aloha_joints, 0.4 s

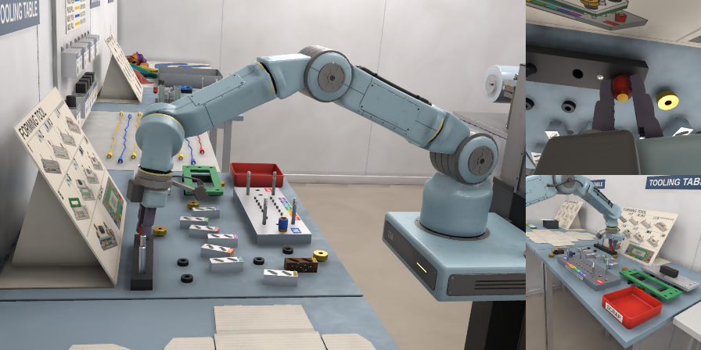R joints -11 60 -2 57 -15 65 -28, 751 134 41, 13 5 -99, 33 -94 0, 18. Torso joints 510. Base. Camera 748 1255 480, -18 -94 -27, -98 17 7
[-0.198, 1.045, -0.027, 0.990, -0.256, 1.134, -0.489, 0.24, 0.510, 0.000, 0.000, 0.000]

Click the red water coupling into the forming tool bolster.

[-0.198, 1.037, -0.028, 0.988, -0.259, 1.146, -0.493, 0.00, 0.510, 0.000, 0.000, 0.000]
